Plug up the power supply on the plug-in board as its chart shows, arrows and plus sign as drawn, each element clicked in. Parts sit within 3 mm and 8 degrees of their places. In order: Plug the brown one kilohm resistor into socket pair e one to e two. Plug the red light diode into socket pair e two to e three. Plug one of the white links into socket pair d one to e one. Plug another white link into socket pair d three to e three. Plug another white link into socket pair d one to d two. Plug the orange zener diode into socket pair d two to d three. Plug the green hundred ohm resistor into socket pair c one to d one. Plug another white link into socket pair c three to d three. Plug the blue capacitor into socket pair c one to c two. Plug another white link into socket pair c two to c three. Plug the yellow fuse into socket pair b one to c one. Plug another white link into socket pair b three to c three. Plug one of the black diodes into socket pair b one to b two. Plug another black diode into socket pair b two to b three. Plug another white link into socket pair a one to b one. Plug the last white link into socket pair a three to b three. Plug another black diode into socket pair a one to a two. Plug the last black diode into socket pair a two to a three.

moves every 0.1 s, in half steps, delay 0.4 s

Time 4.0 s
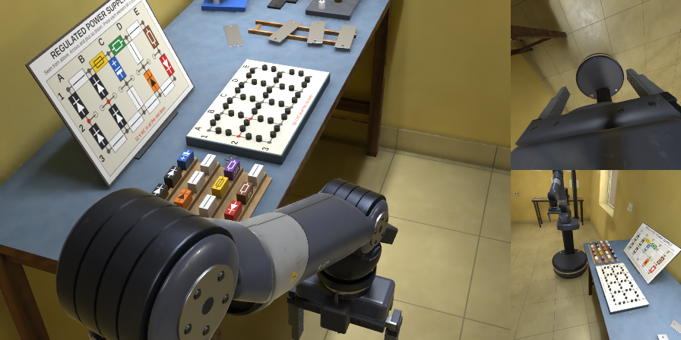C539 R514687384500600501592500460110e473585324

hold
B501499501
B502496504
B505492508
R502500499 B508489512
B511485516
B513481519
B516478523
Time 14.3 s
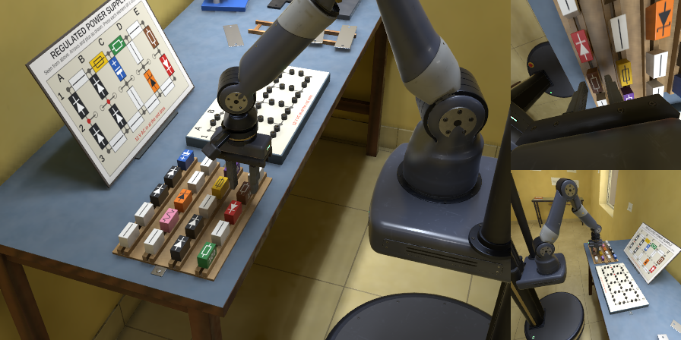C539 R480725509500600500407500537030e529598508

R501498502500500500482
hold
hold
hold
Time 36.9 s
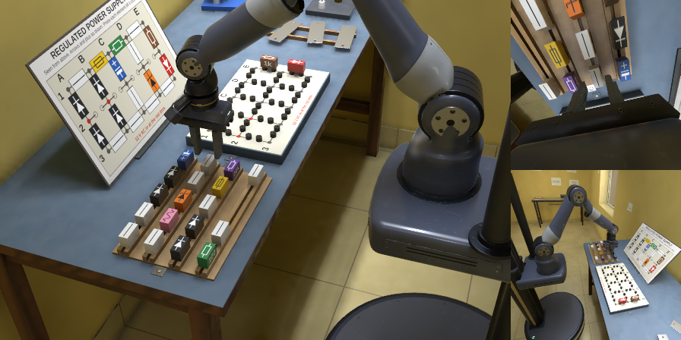C539 R460720533500600500407500537036e522604520

R501522502
hold
hold
R502498499501500502482
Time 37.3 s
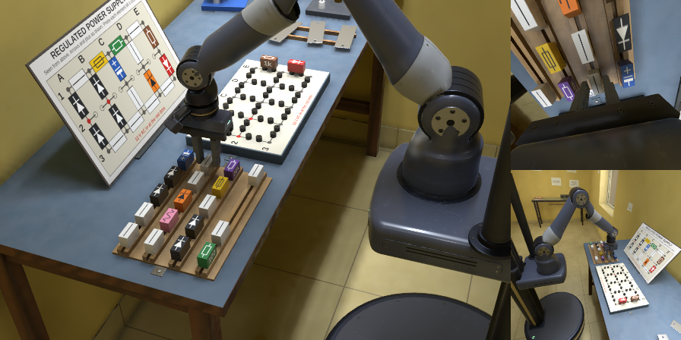C539 R460726533500600500407500537028e519607520

hold
hold
hold
R503496501
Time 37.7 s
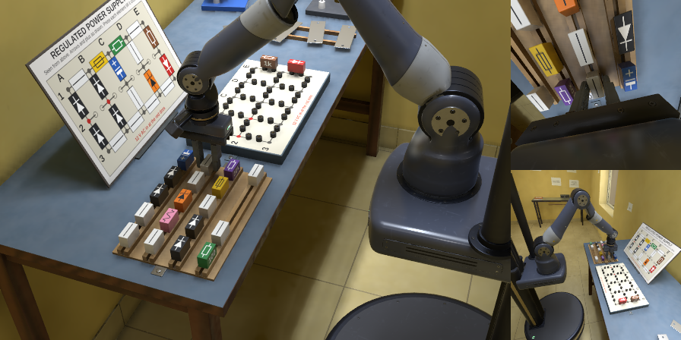C539 R460728533500600500407500537028e517608521

R503486501
R501474502
R502450504
R504430507
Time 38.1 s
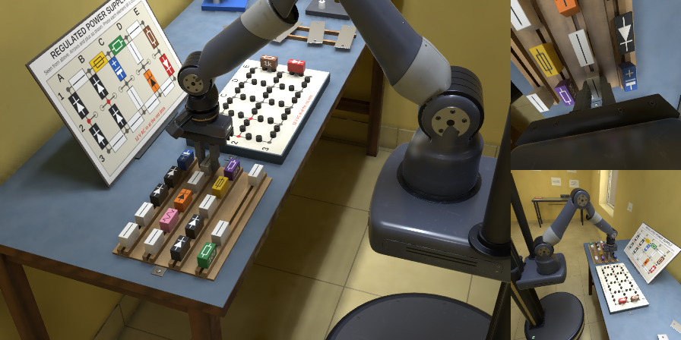C539 R460728533500600500407500537019e517608520

R508418519
R511424533
R515448553
R519474572499500498500
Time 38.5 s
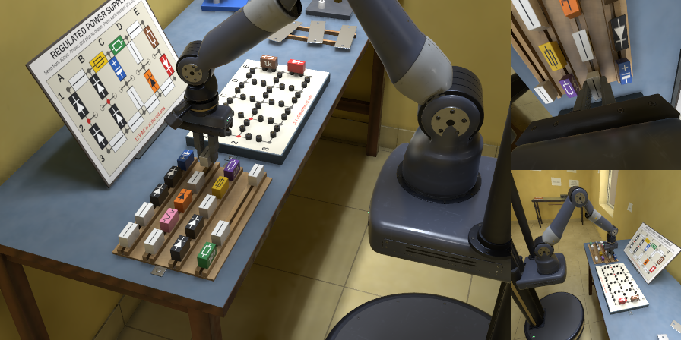C539 R460720533499600500407499537019e520605520

R524490590
R526496602
R528500605
R529500607
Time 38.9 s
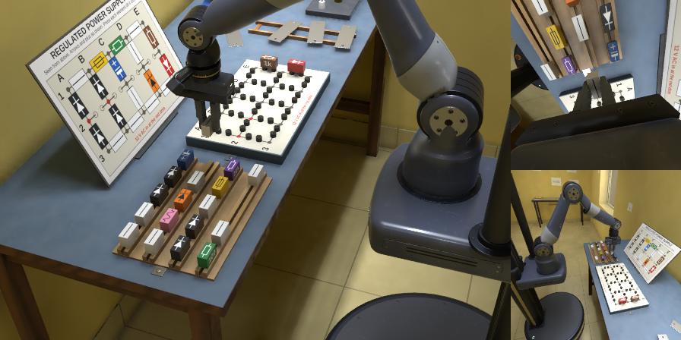C539 R462708540499600500407499537019e529600521

R527498608
R528500605
R528500605
R527500604
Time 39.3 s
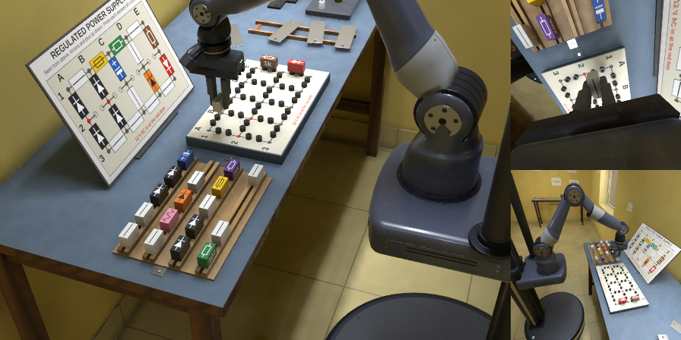C539 R467707564500600500407500537019e530601530

R527498604
R528498605
R527498604
R527500604
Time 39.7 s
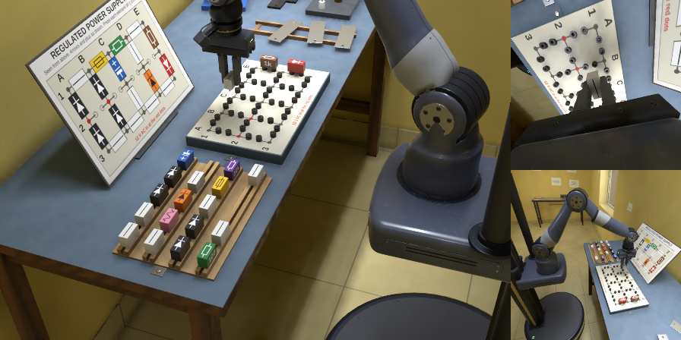C539 R473707587500600500407500537019e531605541

R525506596
R523514583
R517532561
R509548538
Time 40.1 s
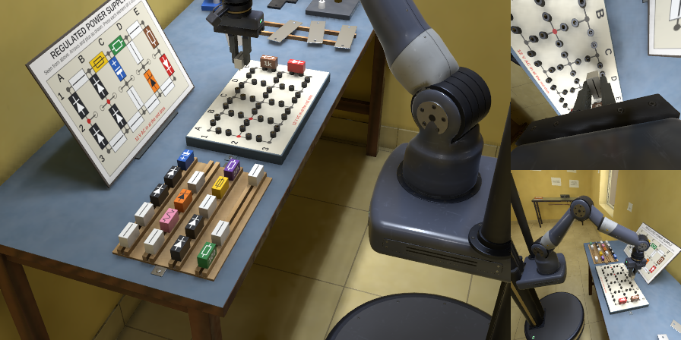C539 R478707610500600500407500537019e532611553

R505544518
R503528505
R502514499
hold
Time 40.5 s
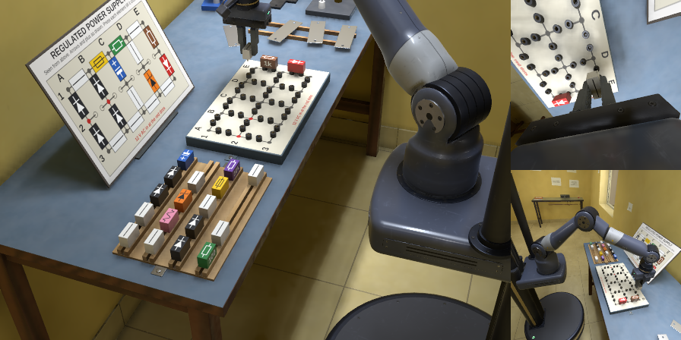C539 R482712626500600500407500537019e532621564

hold
hold
hold
hold
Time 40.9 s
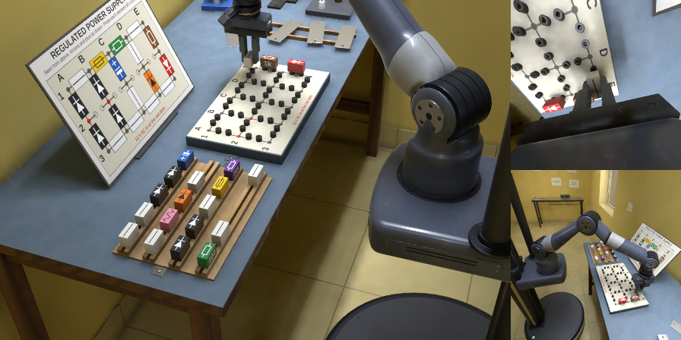C539 R482718628500600500407500537019e531625567

R501496497
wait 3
R501508497
R500518496
R501522497
R502522499
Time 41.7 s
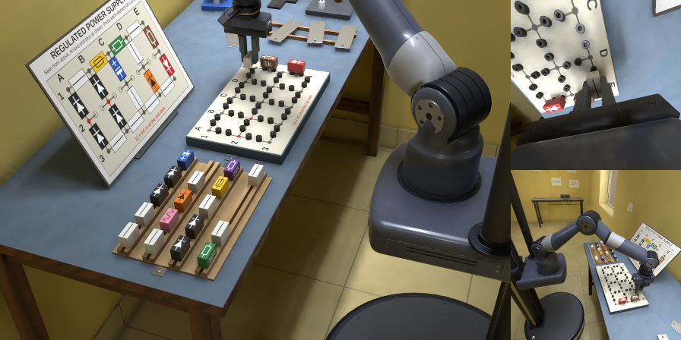C539 R482718628500600500407500537019e531625567

R502528499
R502530499
R502526499
R502524499
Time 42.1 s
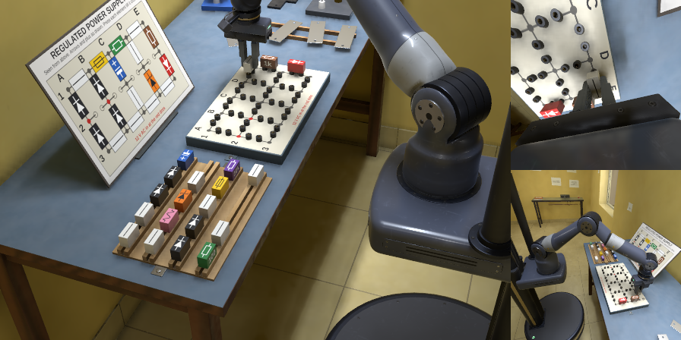C539 R482721627500600500407500537019e530626567

R502508499
R502494499
R502492499
R502490499
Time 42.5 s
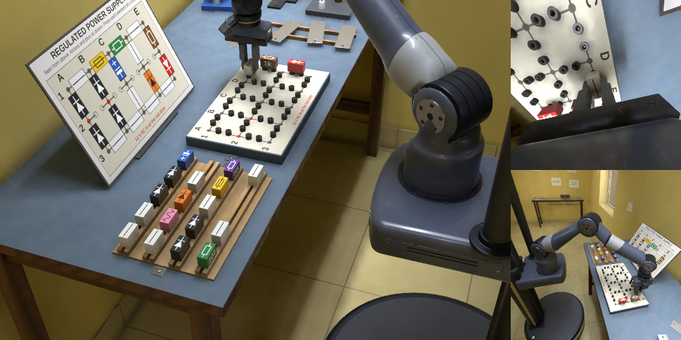C539 R482723627500600501407499537019e530627568

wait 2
R502490499498500501510
hold
R501492497499500498500
R501502497
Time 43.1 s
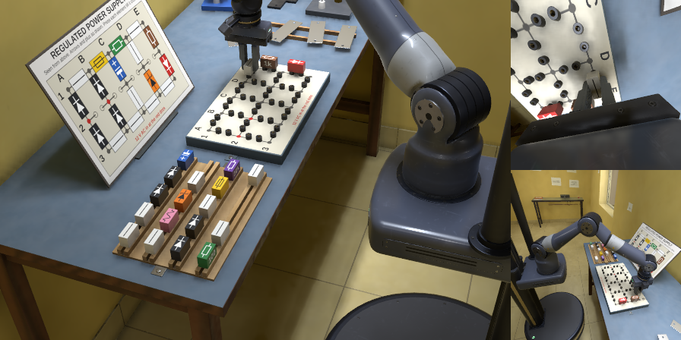C539 R482723627500600501407499537019e530627568

R501496497500500500507
R504484498
R503466494
R503448489
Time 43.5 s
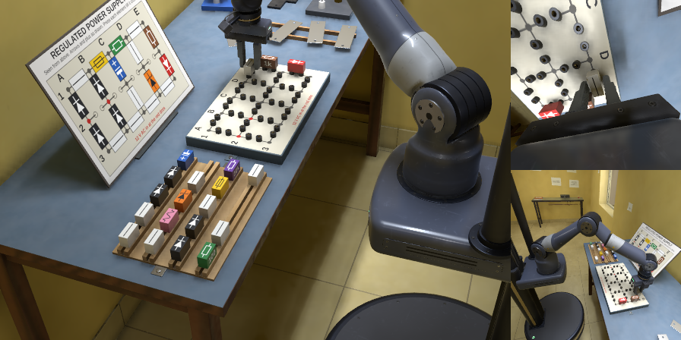C539 R482722627500600500407500537029e530626568

R502444474
R502456453
R503474430
R504488411
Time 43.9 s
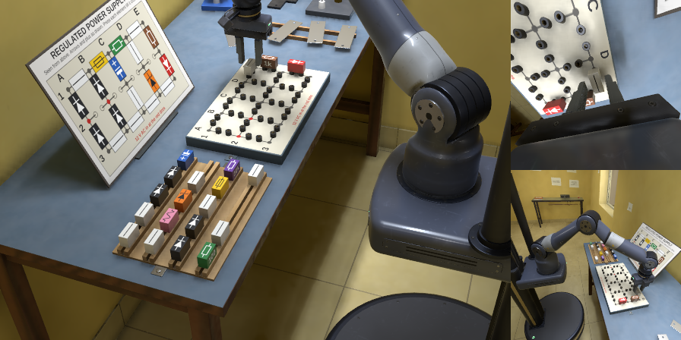C539 R482717627500600500407500537036e531624567

R503496398
R503498393
R505498392
R505498392
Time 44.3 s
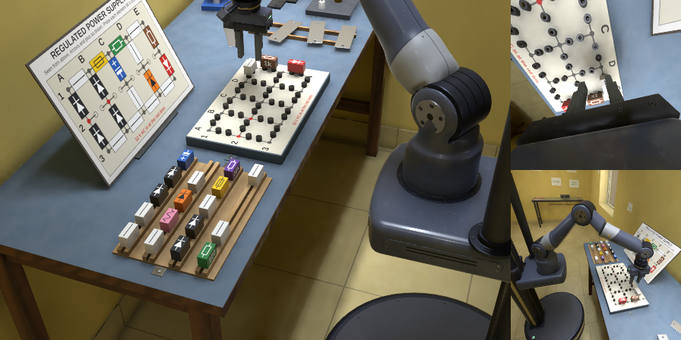C539 R482709618500600500407499537036e533615559

R505500392
R504500395
R503498393
R503498393
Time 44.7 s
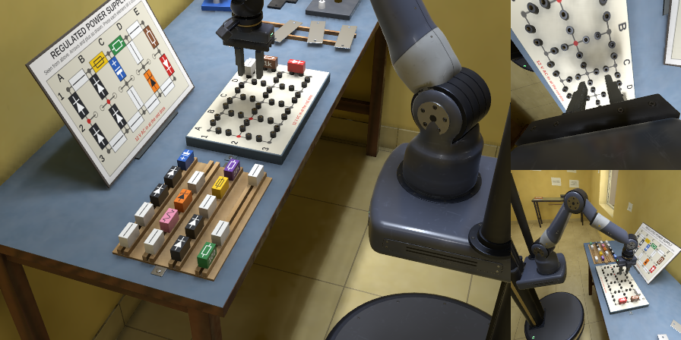C539 R483709592500600501407499537036e536605547

R503500393
R504500395
R504498395
R504498395
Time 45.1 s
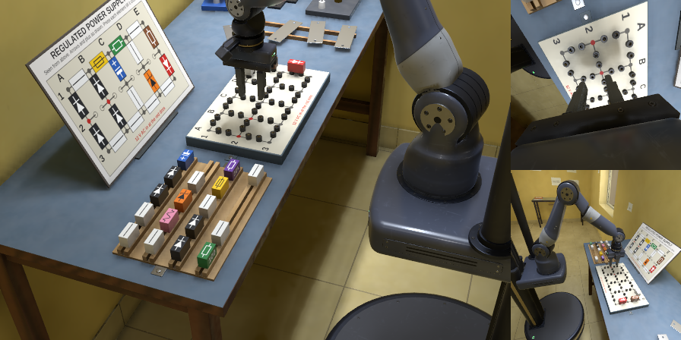C539 R484709572500600501407499537036e539597534

R504504395
R503512398
R502524412
R502538437
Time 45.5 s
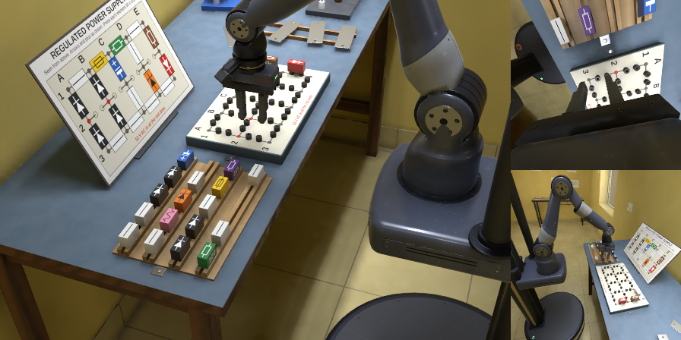C539 R485709547500600501407499537036e542593523

R502542462
R502534483
R502520495
R500508500
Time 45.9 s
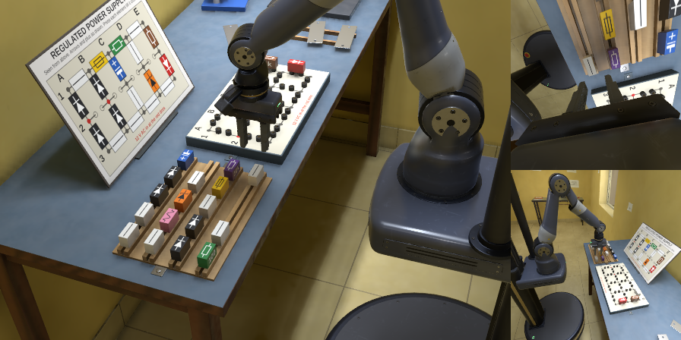C539 R486713526500600501407500537036e542591515

hold
hold
hold
hold
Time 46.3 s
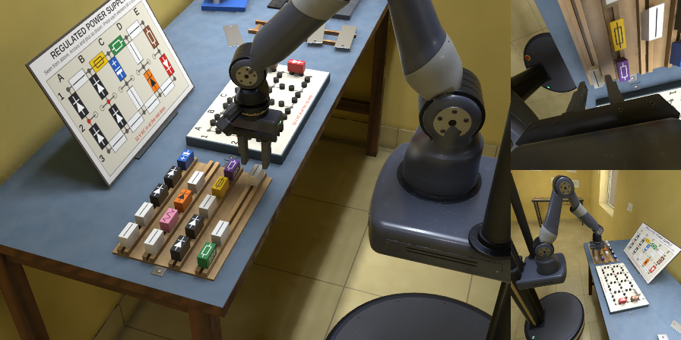C539 R486719522500600500407500537036e537594514

hold
R501500502
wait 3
R501516502
R501532502500500500492
R501540502
R503536501
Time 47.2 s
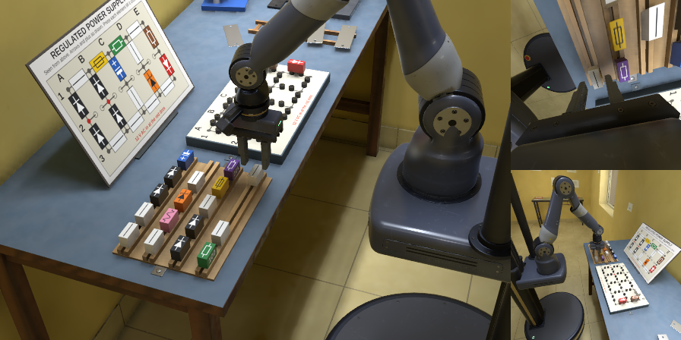C539 R485720523500600500407500537036e537594514

R503522501
hold
hold
R501500502500500500482
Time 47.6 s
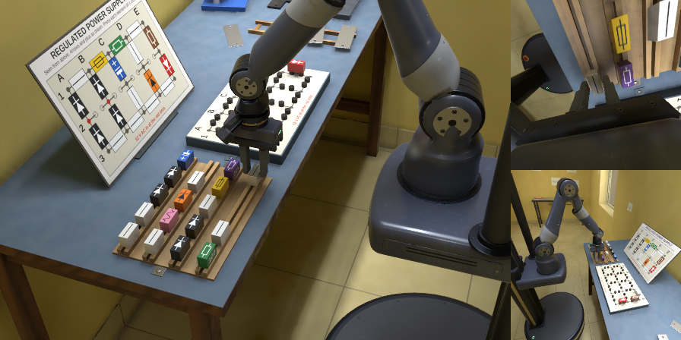C539 R485725523500600500407500537028e532596515

hold
hold
R502498499
hold
R503488501
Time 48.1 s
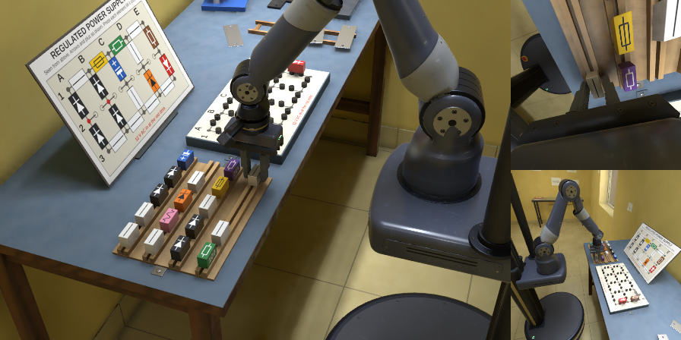C539 R485728523500600500407500537023e530598515

R503474501
R502450504
R503430505
R507420517
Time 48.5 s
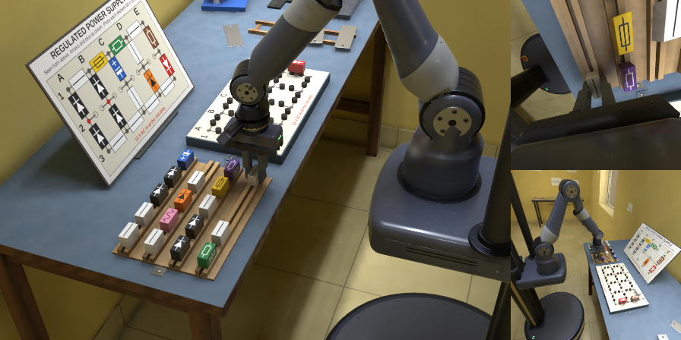C539 R485728523500600500407500537019e530598515

R513426532
R520448553
R527472570
R531490586
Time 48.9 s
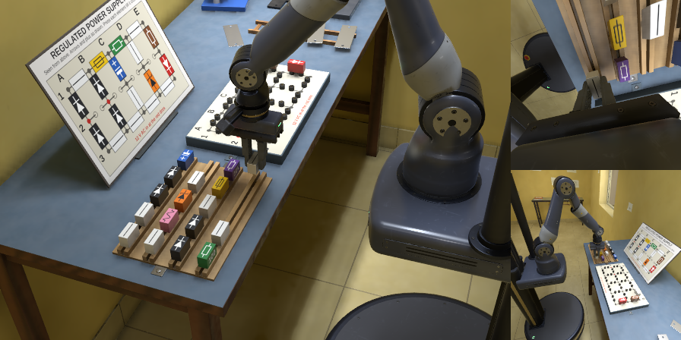C539 R486718523500600500407500537019e538593514

R535498597
R538500602
R538500602
R539500604
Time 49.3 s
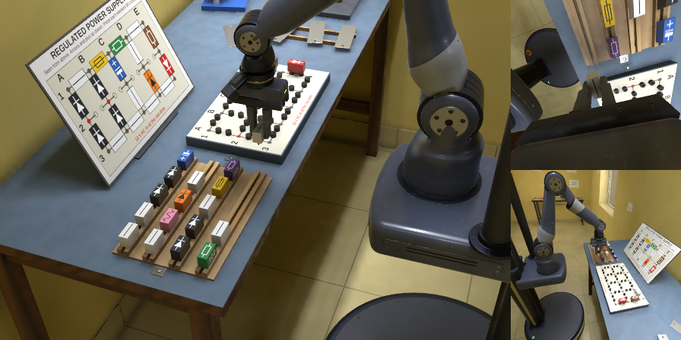C539 R489707534500600500407500537019e548589516

R539500604
R538500602
R538500602
R538500602
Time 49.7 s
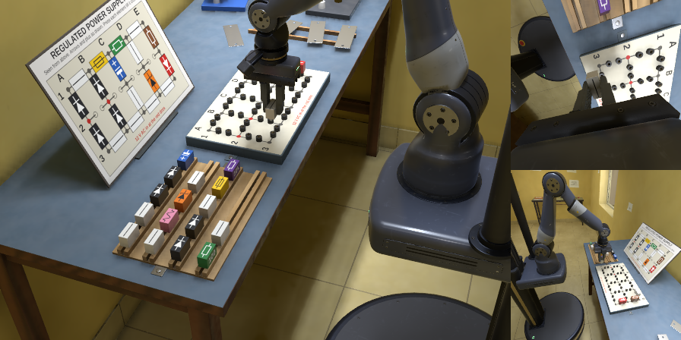C539 R497707555500600500407500537019e550590524

R535500602
R535500602
R536502599
R534508591500500500500
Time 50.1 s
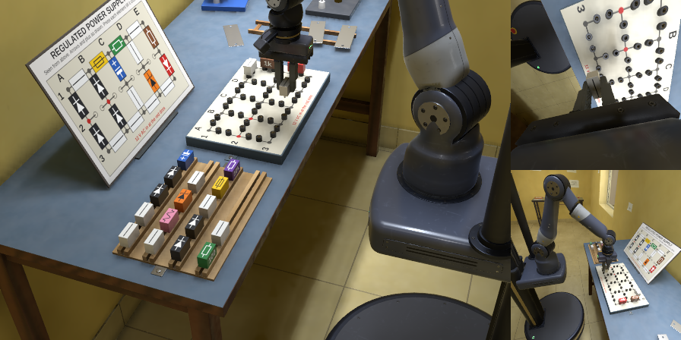C539 R505707578500600500407500537019e551592534

R529516578
R521534555
R515550535
R507546517
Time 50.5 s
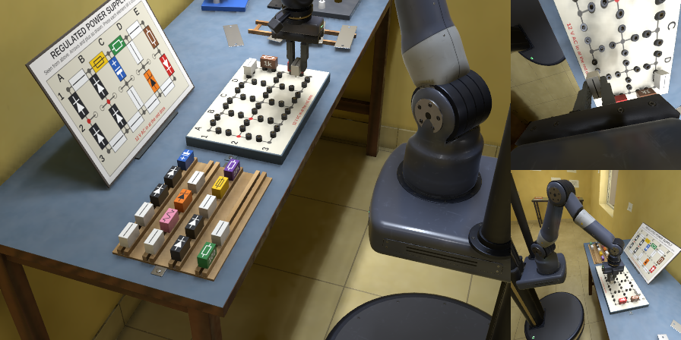C539 R512707600500600500407500537019e551597545

R503530505
R500514500
hold
hold
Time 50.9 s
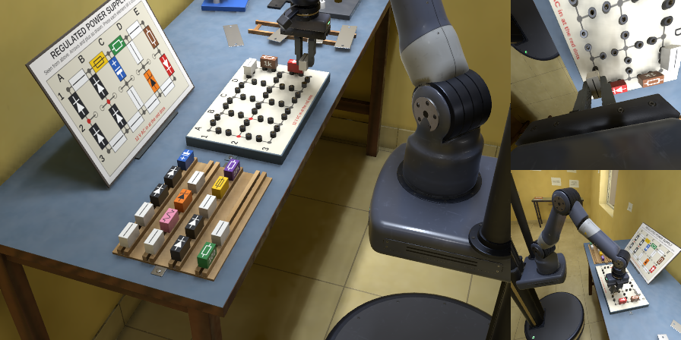C539 R517714613500600499407500537019e550603556

hold
hold
R501498497
hold
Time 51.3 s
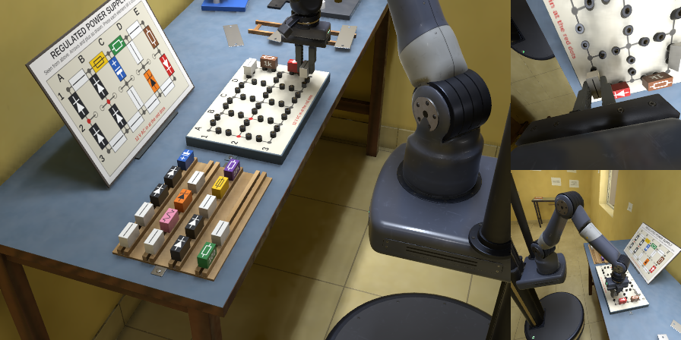C539 R517718614500600500407500537019e549605558

R501498497
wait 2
R502508499
R502516499
R500520500
R500522500
R502528499
R502530499
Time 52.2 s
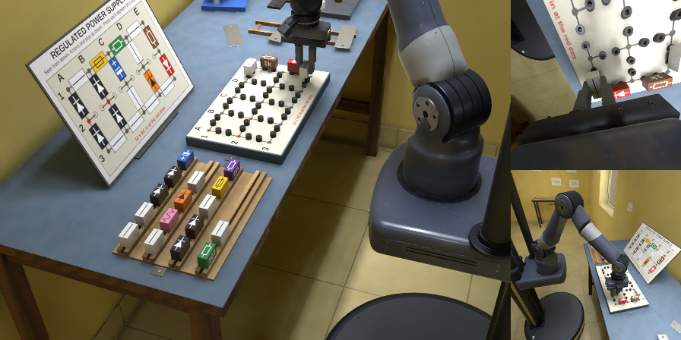C539 R517719614500600500407500537019e549605558

R500528500
R499526498
R499510498
R501496497
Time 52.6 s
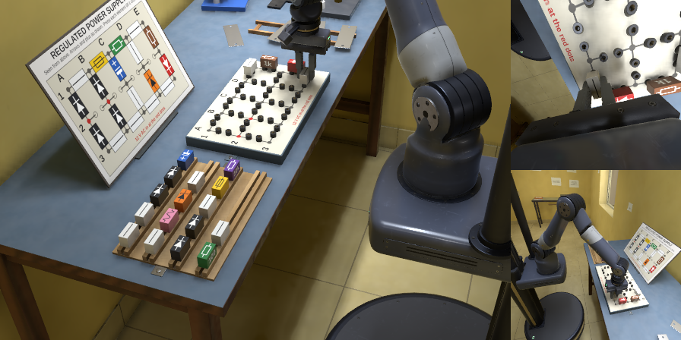C539 R517723614500600500407500537019e548607560

R501492497
hold
hold
R500492500500500500510
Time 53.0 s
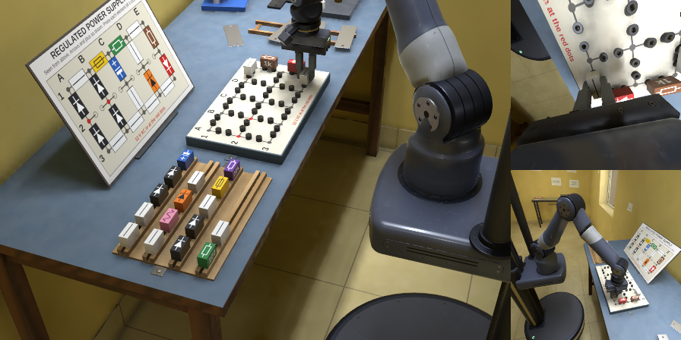C539 R517723614500600500407500537019e548607560

hold
hold
hold
R501494497500500500507
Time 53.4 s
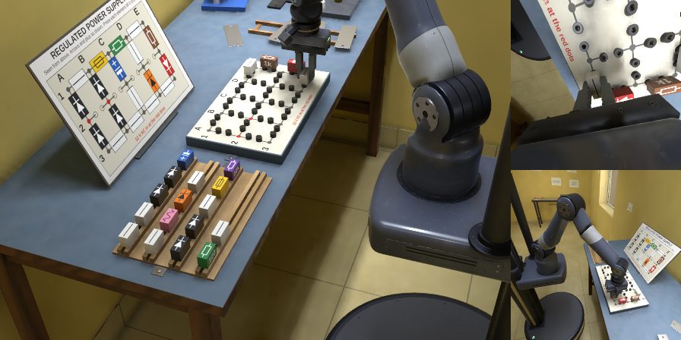C539 R517723614500600500407500537019e548607559

R501482497
R499464494
R494444489
R484444475
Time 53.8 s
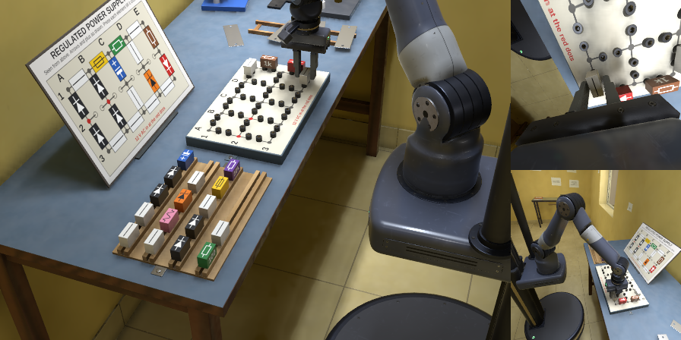C539 R517722614500600500407500537029e548606559

R471460455
R458478432
R446492418
R439498410
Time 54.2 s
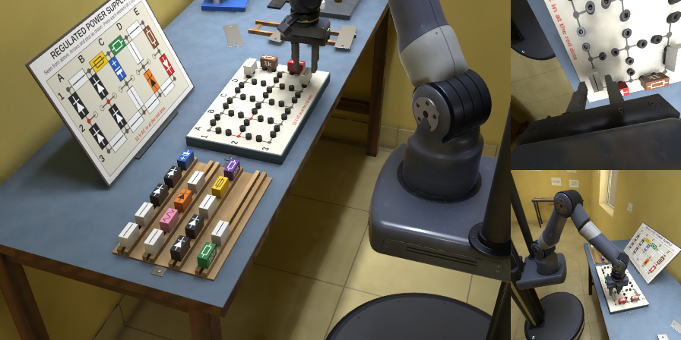C539 R516715613500600501407499537036e550603555

R439498408
R439500406
R438500404
R440500407
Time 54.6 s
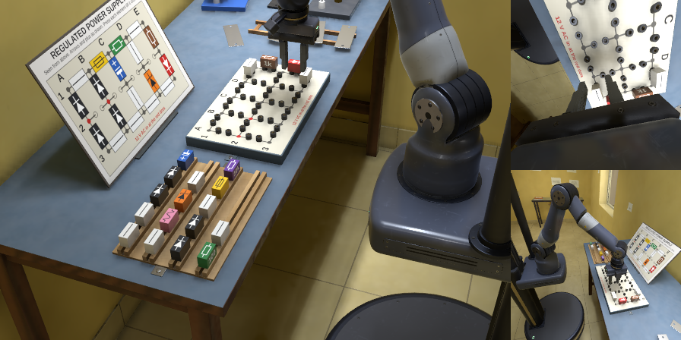C539 R508709599500600501407500537036e548598546

R439498408
R439498408
R437498405
R438500406
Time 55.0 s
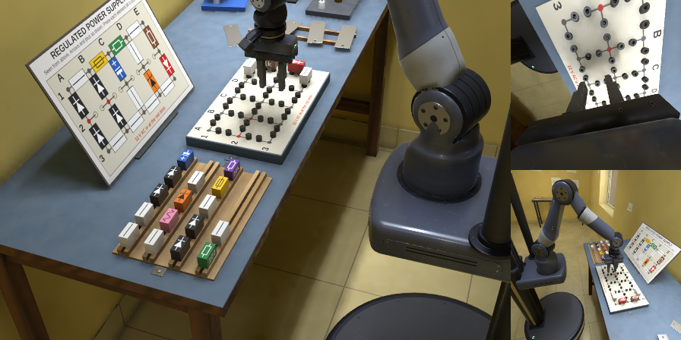C539 R494709579500600501407500537036e543596536

R439500408
R439500406
R439498406
R439502408
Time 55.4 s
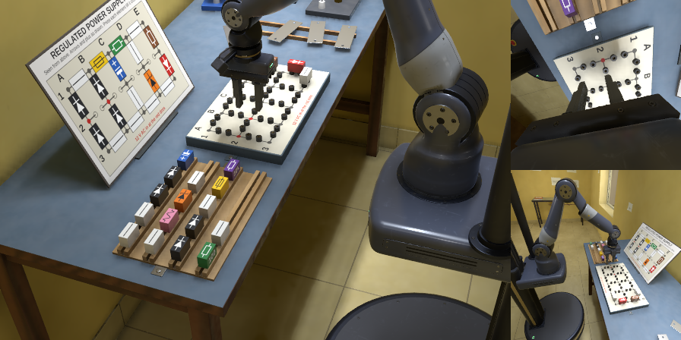C539 R483709561500600501407500537036e538596528

R439508410
R448520421
R459536438
R474542462
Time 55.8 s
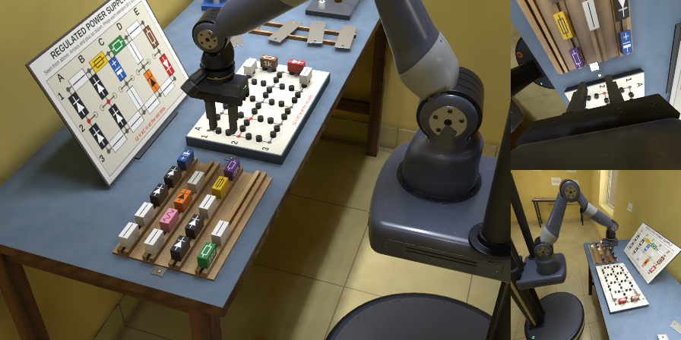C539 R467709538500600501407500537036e531598520

R490536482
R498522496
hold
hold
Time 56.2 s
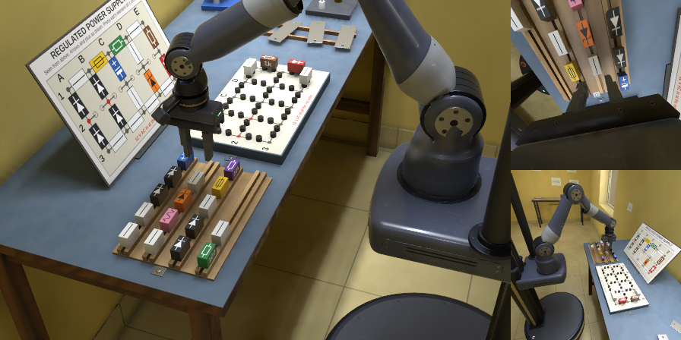C539 R457712522500600501407500537036e522603513

hold
hold
hold
hold
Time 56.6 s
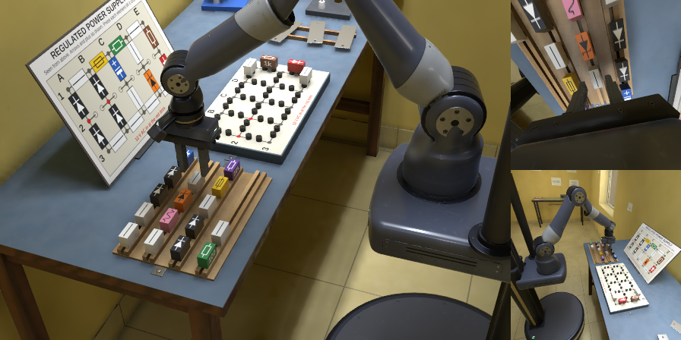C539 R454719518500600500407500537036e519606513

R504498503
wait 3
R500516500
R500534500500500500492
R503542501
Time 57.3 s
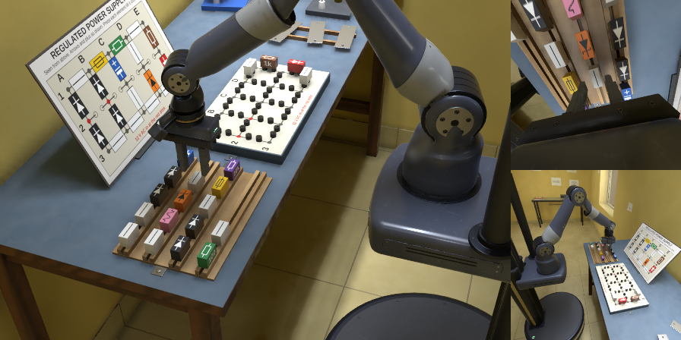C539 R454719518500600500407500537036e519606513

R503536501
R503522501
hold
hold
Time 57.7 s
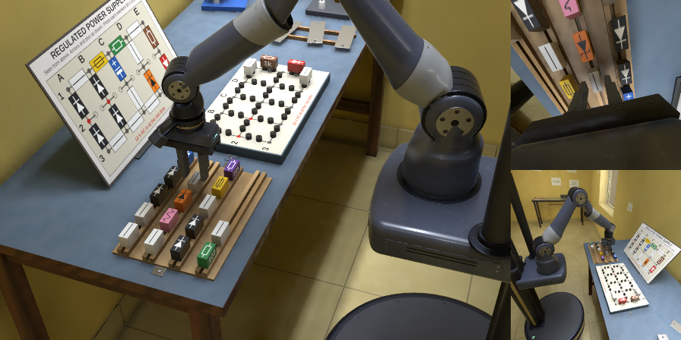C539 R454724518500600500407500537028e517607513

R503498501500500500482
hold
hold
hold
